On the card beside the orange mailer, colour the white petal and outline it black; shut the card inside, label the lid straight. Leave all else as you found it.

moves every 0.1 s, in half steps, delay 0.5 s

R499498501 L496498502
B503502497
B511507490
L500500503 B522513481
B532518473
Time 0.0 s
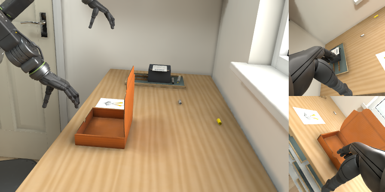C521 R435586453500600500596500528081t513490603i518589604m503590605r489590602l476588586e364486439 L453534557500600499404500472080t513510603i518411604m503410605r489410602l476412586e370490599

B541523465
R500500503 B548527459
B553530455
B555530453
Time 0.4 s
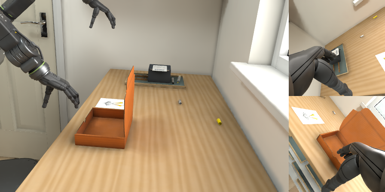C521 R436586453500600500597500525081t513490603i518589604m503590605r489590602l476588586e366486442 L456533556500600500403500475080t513510603i518411604m503410605r489410602l476412586e376490601

B554530453
B552529456
B547526460
B539522466
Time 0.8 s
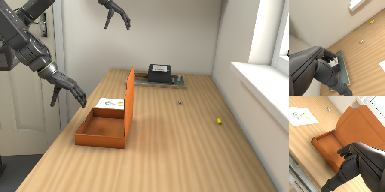C521 R442586455500600500599500513081t513490603i518589604m503590605r489590602l476588586e371486453 L476534556500600499401500486080t513510603i518411604m503410605r489410602l476412586e400491609

B530517473
B520512482
B509506492
hold
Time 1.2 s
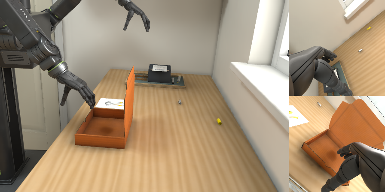C521 R450586456500600500600500500081t513490603i518589604m503590605r489590602l476588586e378486463 L496534552500600499400500500080t513510603i518411604m503410605r489410602l476412586e428490614

hold
hold
hold
L503502505
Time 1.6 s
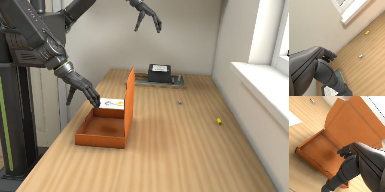C521 R453586456500600500600500494081t513490603i518589604m503590605r489590602l476588586e381486467 L505534549499600499400499506080t513510603i518411604m503410605r489410602l476412586e440490615

hold
hold
hold
hold
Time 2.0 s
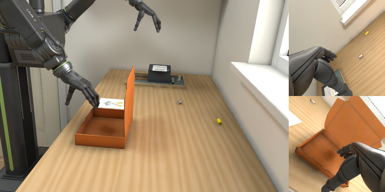C521 R452586456500600500600500494081t513490603i518589604m503590605r489590602l476588586e381486467 L504534548500600500400500506080t513510603i518411604m503410605r489410602l476412586e440490615

hold
hold
Li499500500m500511500r500504501
Li497500500m500533492r500524499l501513505
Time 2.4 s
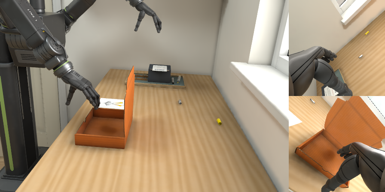C521 R452586456500600500600500494081t513490603i518589604m503590605r489590602l476588586e381486467 L504534549500600500400500506080t513510603i518411604m503410605r489410602l476412586e440490616

Li496500500m501548473r501551481l504539502
Li496500500m502539461r502549459l506553481
Lm502519467r503529457l505539461
Lr501507475l502516465
Lm500501494l501501483
Lr500500498l500499494
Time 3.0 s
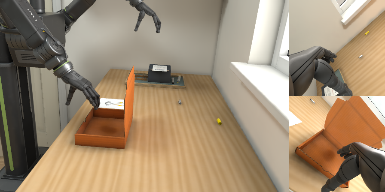C521 R452586456500600500600500494081t513490603i518589604m503590605r489590602l476588586e381486467 L504534549500600500400500506075t513510603i516411604m503434602r489426603l477420589e440490616

Rt502501500i500501500 Lr500500498
Rt523515502i501505498m500505499r500502500
Rt545540494i502519490m500516497r499509496l499503498 Lr500500498
Rt547564477i504527482m500526491r498520490l496506496
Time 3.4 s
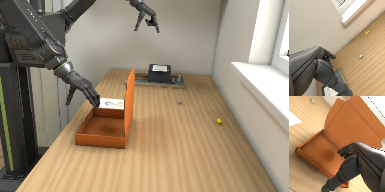C521 R452586456500600500600500494081t513490603i518589604m503590605r489590602l476588586e381486467 L504534549500600500400500506060t513511603i513412604m505463564r491467559l482468554e440490616

Rt521575462i504523482m500531483r497522487l492511491
Rt492562464m500522485r497522484l492512488
Ri501504495l494508492
Rt487514491i500499500m501504496l497505494
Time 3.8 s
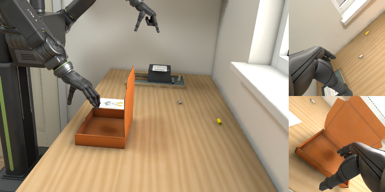C521 R452586456500600500600500494080t536504605i519596602m503596604r489593601l476588585e381486467 L504534549500600500400500506060t513511603i513412604m505464563r491467557l482467550e440490616

Rt494503499i499489508m501495504r500499500
Rt501498502i498470511m500477513r501486509l500497502
Rt504496504i498458504m500456511r502465513l503481509
Rt505495503i498464496m500454501r502457507l505466505
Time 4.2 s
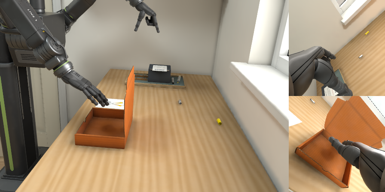C521 R452586456500600500600500494027t555583564i522618584m503627588r486620584l468599576e381486467 L504534549500600500400500506060t513511603i513412604m505464563r491467556l482467550e440490616

Ri499481494m500470495r502462496l505464497
Rt501498501i500493497m500488496r501478493l503478492
Ri500497499m500495497
Rl500497498
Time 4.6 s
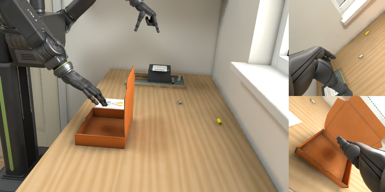C521 R452586456500600500600500494000t551584564i520588595m504603600r487605593l468595581e381486467 L504534549500600500400500506060t513511603i513412604m505464563r491467556l482467550e440490616

R499490504l500499499 L503504508t500496501i500505501
R498472509500496500500m500499500 L517522526500502500500t500492500i500510497
R501466523500486500500 L534542546500504503500t500489496i500512491
R503486548500468500500 L549560565500506503500t500487490i500509488
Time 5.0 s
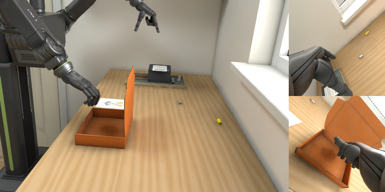C521 R452586456500600500600500494000t554581566i520568589m504573595r489566589l473559577e381486467 L504534549500600500400500506060t513511603i513412604m505464563r491467556l482467550e440490616

R506516572500454500500 L560570574499508504500t500488487i500509488e541550553
R506534583500446500500 L564576578502508504500t501488490i501510494e544560555
R507540586500442500500 L566578580502508504500t500489495i501511498e540562551
R508540587500442500500 L567578581502508504500t501490498i502511500e535562545
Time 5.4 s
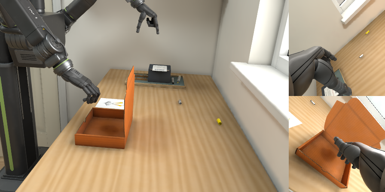C521 R452583457500600500600500497000t554580567i519567589m504571593r489566589l473558576e382483471 L507537552499600500400499507046t513502603i513424603m505464563r491467556l482467550e442492619

R507540589501442499500 L566578582500508503500t501489500i501505500e529560539
R507540589501442499500 L564578581500508503500t501492500i501505500e527562532
R507540589503442500500 L564578581500508503500t499500499i500505498m500500499r500499499e526564525
R508540587503442500500 L564578581500508503500t499507500i500501500m500500499
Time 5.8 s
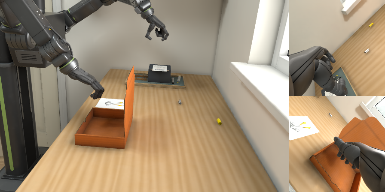C521 R454587471500600499596500528000t554580567i519567589m504571593r489566589l473558576e385486468 L519551566496600500401496512024t514487591i513436592m505464563r491467556l482467550e450502628

R508542582501446499500 L566578582500508503500t500502500i500501500m501500500
R504544568501456499500 L566578582500508503500t501498500m500500501
R502544549501468499500 L563578577500506503500
R500542527500482500500 L554576566500506503500t500496500i500501500
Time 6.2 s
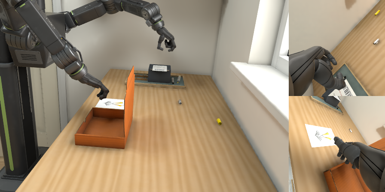C521 R455595487500600499579500561000t554580567i519567589m504571593r489566589l473558576e394492464 L531565580493600501402493517011t514477591i515444591m505464562r491467556l482467550e455513635

R499538510 L540572551501504501500t501490497i502510496m500500498r500500499l501500499
R499528501 L522566530t500499500i499500500m500499500r500500501l501500500
R497520500 L508552512t500500501i499498501
R497514500 L499530501i499495502m500500501r500500501
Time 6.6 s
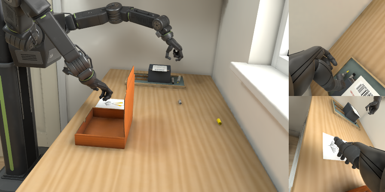C521 R457603500500600500558500581000t554580567i519567589m504571593r489566589l473558576e406499463 L543580595491600501403490522011t514479590i515445591m505464563r491466555l482467550e459527636

R499510501
R499506501 Lt500501500
hold
hold
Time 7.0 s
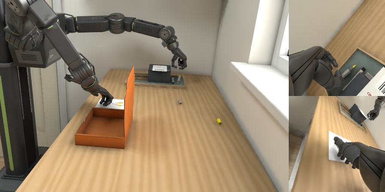C521 R457609501500600500555501583000t554580567i519567589m504571593r489566589l473558576e409504461 L549593602489599502403489524007t515475590i515447591m505463562r491466555l482467550e461538633

hold
hold
R497500500500500500500 L496498502
Rm501501501 L496496502
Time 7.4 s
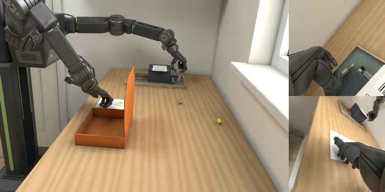C521 R457610501500600500555500583000t554580567i519567589m504570593r489566589l473558576e409505460 L549594602490599502403490524009t514476591i515446592m505463563r492466556l482467550e461539633

hold
hold
Rm500501502
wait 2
Rm500502502 L500504518504500493500
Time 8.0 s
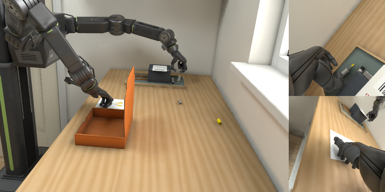C521 R457610501500600500555500583000t554580567i519567589m504570593r489566589l473558576e409506460 L549594602490599502403490524009t514476591i515446592m505463563r492466556l482467550e461539633

L505510534506498484500e496486529
L510516555508496475500e493484544
Rm500502501 L512522564510494471500e493490547
L512528562510496474500e493506542
L510532549509498478500e493518532
L505536531505498486500
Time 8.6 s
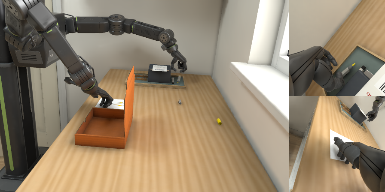C521 R457610501500600500555500583000t554580567i519567589m504570593r489566589l473558576e409506460 L549595604494600504403493523009t514476591i515446592m505463563r492466556l482467550e461537636

L501536514
L499532504
L497528500
L497518500
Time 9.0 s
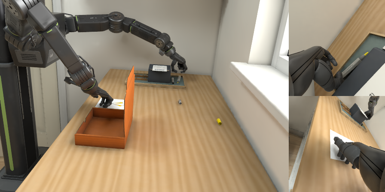C521 R457610501500600500555500583000t554580567i519567589m504570593r489566589l473558576e409506460 L553599615510599510402508521009t514476591i515446592m505463563r492466556l482467550e459537644

hold
hold
Rm499502502 Lt500497500i500503500
Lt500495500i500505500
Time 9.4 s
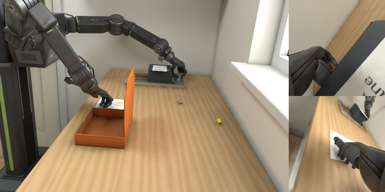C521 R457610501500600500555500583000t554580567i519567589m504571593r489566589l473558576e409506460 L553606617513599511403510520009t514476591i515446592m505463563r492466556l482467550e459541644

hold
Li501505500
Li501505500
Rm500502501 Lt500503500i500501500
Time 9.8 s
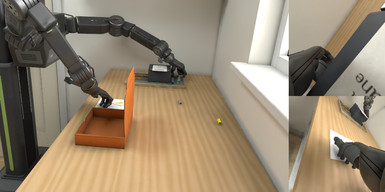C521 R457610501500600500555500583000t554580567i519567589m504571593r489566589l473558576e409506460 L553607617513599511403510520008t514476591i515446592m505463562r492466556l482467550e459541644

Lt500500498i500503498m500500499r500500499l500500499
Lt501498498i501504497m500500497r500500497l500500498
hold
Rm501502502 Lt501496499i501505498m500500497l500500498
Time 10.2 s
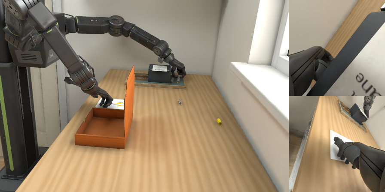C521 R457610501501600500555500583000t554580567i519567589m504570593r489566589l473558576e409506460 L553607617513599511403510520002t514472591i515451592m505464562r492466556l482467550e459541644

Lm500500497r500500498l500500498
Lr500500498
Lm500500497r500500498l501500498
Rm500502501 Lr500499498
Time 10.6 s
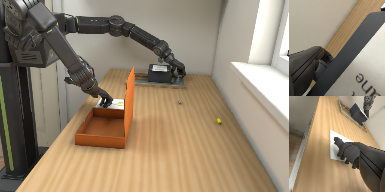C521 R457610501500600500555500583000t554580567i519567589m504571593r489566589l473558576e409506460 L553607617513599511403510520002t515473590i516452591m505463560r492466553l482467549e459541644

hold
L497496500
L497492500
L496486502
L497482503t500496499m500499500r500499499l500499499
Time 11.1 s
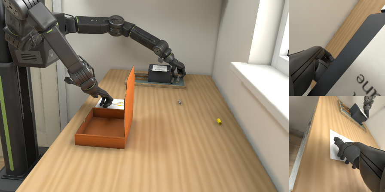C521 R457610501501600500555500583000t554580567i519567589m504571593r489566589l473558576e409506460 L553607617513599511403510520001t515472590i516453591m505463556r492466551l482467546e459541644

L499478501i500503499
L497476500t500497499i500503499m500499499r500499499
L497474500t500500501i500499502m500501507r500502506l500501505
Rm499502502 L497474500t500497502i500501502
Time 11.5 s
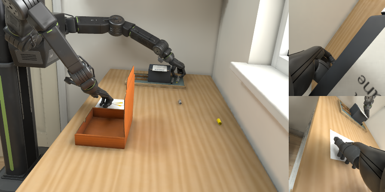C521 R457610501500600500555500583000t554580567i519567589m504571593r489566589l473558576e409506460 L553606616513599511403510520000t515470590i516455590m505464555r492465550l483467546e459540644

Lr500501505
Lt500496500
Lt500498499i500502499
L499498501t500497498i500504498m500499498r500500498l500500499
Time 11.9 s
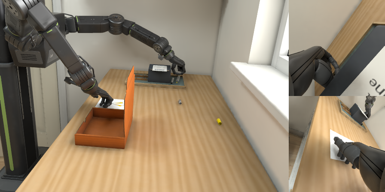C521 R457610501500600500555500583000t554580567i519567589m504571593r489566589l473558576e409506460 L553602617513599511403511520000t515468589i516457590m505463556r492465550l482467546e459538645

Li501504498m500500498l500500498
Lm500500497r500500497
R499498501500500500500m500502501 Ll500500498
Lm500500498l500499498
Li500503498r500499499
R497500500m501501501 Li500502498
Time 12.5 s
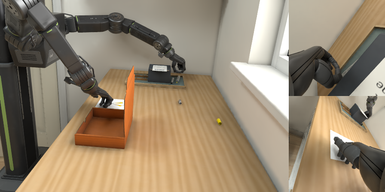C521 R457610501500600500555500583000t554580567i519567589m504571593r489566589l473558576e409506460 L553599617513599511403510520000t515466591i516457592m505463561r492466554l482467549e458537645

Lt500498498
hold
R499506501 L496504502501500501500t500501499i500499499l501500501
R499510501 L497508503502500504500t500506500i499492500m500500502r500500502l500500501
R497510500 L497510503t500510501i498487500m500499503r500501504l500500502
Rm500500501 L497510503500502506500t500509501i498489501
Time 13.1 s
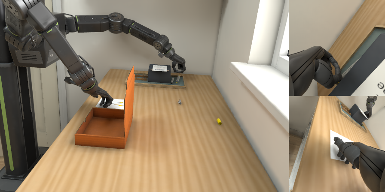C521 R457610501501600500555499583000t554580567i519567589m504572594r489566589l473558576e409505460 L553599617513599511403510520000t514466590i516457591m505464558r492465551l482466546e458537646

Rm500500502 Lt500506500m500500502
Lt500502500l500501502
R499506499m500500503 L497500500m500500501
L497500500m500500501
L497510500
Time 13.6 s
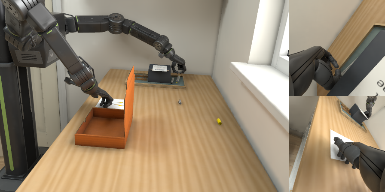C521 R457611501501600501555499583000t554580567i519567589m504571592r489566589l473558576e409507459 L553601617511599512402508520005t514473591i515448591m505463560r492466554l482466548e459539645

Rm500500504 L497520500
L499524499
L500522500
Rm500500504 L500520500
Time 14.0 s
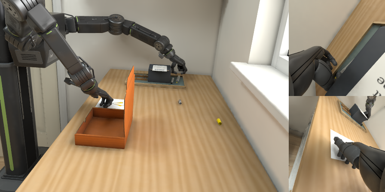C521 R457611501501600501555499583000t554580567i519567589m504571592r489566589l473558576e409507459 L553602617509599512402507521010t514477591i514444592m505463562r492466555l482467550e459539644

L497518500
L497510500
Rm500501504
hold
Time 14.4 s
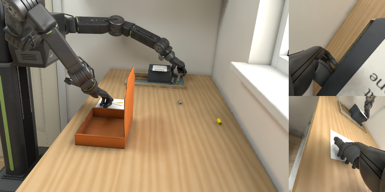C521 R457611501501600501555499583000t554580567i519567589m504571592r489566589l473558576e409507459 L553606617509599512402507521010t514477591i514444592m505463562r492466555l482467550e459542644

L499504499t501496500i501505500
hold
Li501505500
Rm499501504 L499502499i500505500
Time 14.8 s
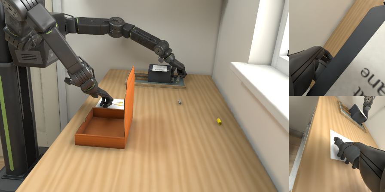C521 R457610501501600501555498583000t554580567i519567589m504571593r489566589l473558576e409507459 L553608618510599512402507521010t514476590i514444592m505463562r492466555l482467550e459543643

Lt501499501i500503500
Lt501501500i500502499
Lt501499498i501504497m500500498r500500498l501500498
Lm500500497
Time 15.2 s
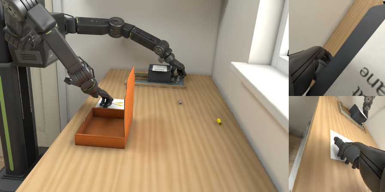C521 R457610501501600501555498583000t554580567i519567589m504571593r489566589l473558576e409507459 L553608618509599512402507521004t514473590i515449592m505463562r492466555l482467550e459543643

Rm500502505 Lt501496498i501505498r500500497
Lm500500497l500500498
Lt501495499i501505498r500500498
Lm500500497r500500498l500500498
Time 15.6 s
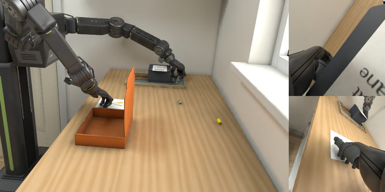C521 R457610501501600501555498583000t554580567i519567589m504570593r489566589l473558576e409507459 L553608617510599512402507521003t514473590i515450592m506463562r492466555l482467550e459543643

hold
Rm500503504 Lm500500497r500500498l501499498
L499500499
L499496499m500500498r499500498l500499498
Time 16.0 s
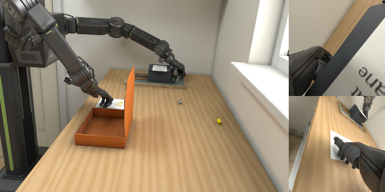C521 R457610501502600501555498583000t554580567i519567589m504570594r489566589l473558576e409507459 L553608617509599512402507521003t514473589i515451591m506463558r492466552l482467547e459543643

L499492499
L500488500t501497499i500504499m500499499r500499499
L499484501t501498499i500503499m500499500
Rm500504503 L499478501m500500502r500498501l500500501
L497472500t500498499l500500502
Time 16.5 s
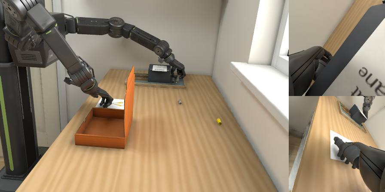C521 R457610501502600501555498583000t554580567i519567589m504570594r489566589l473558576e408507459 L553608617509599512402507521003t514473590i516451592m506463555r492466550l483466545e459543643

L499466499m500501502r500500502
L499458499
L499448499
L497442500e499466501
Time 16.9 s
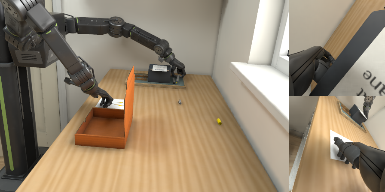C521 R457610501502600501555498583000t554580567i519567589m504570594r489566589l473558576e408507459 L553606617510599512402507521004t515473590i515451592m506462554r492466548l482466544e459542644

L497438500
L499444501
L499464499
L499484499
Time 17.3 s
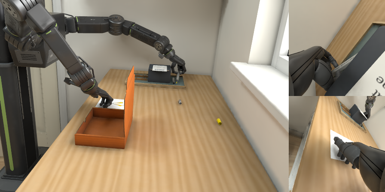C521 R457610501501600501555498583000t554580567i519567589m504571593r489566589l473558576e408507459 L553599617510599512402507521003t514473590i515451592m506464556r492465550l482466546e459538645

Rm500504504
hold
hold
hold
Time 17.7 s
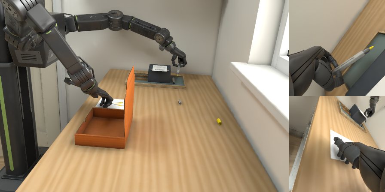C521 R457610501501600501555498583000t554580567i519567589m504571593r489566589l473558576e408507459 L553589617510599512402507521003t514473590i515451592m506464556r492465551l482466546e458533646

hold
L500502500
hold
Rm500504505
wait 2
L496476489
Rm500505504 L494452476
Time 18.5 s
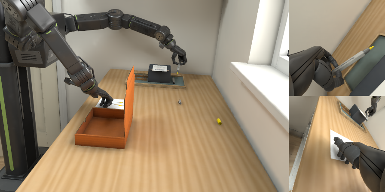C521 R457610501501600501555498583000t554580567i519567589m504571593r489566589l473558576e408507459 L553588617509599512402507521003t514473590i515451592m506464556r492465551l482466546e458533646

L490428457
Rm499506504 L484422440
L478446416496502502500
L473478401492504503500e505482461
Rm500506504 L469504390489508504500e506488457
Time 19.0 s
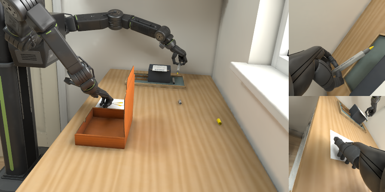C521 R457610501501600501555498583000t554580567i519567589m504570593r489566589l473558576e408507459 L553586616510599512402507521003t514473590i515451592m506464556r492465551l482466546e458531645

L465514389489508504500
L457520392489508504500
L448524398488508505500
L439530406485510505500t499497499
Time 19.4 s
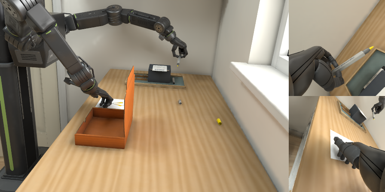C521 R457610501502600501555498583000t554580567i519567589m504570593r489566589l473558576e408507459 L550575604509599510403507521003t514473590i515451592m506464556r492465551l482466546e458525640

Rm500507504 L430534414483512507500t499496498i501504498m500499500r499500499
L422538423483512507500m500499499r499499499l500500499e500496500
L418542427483512507500t500495498m500499498r500499498
L417544431483512507500i501505497l500499498
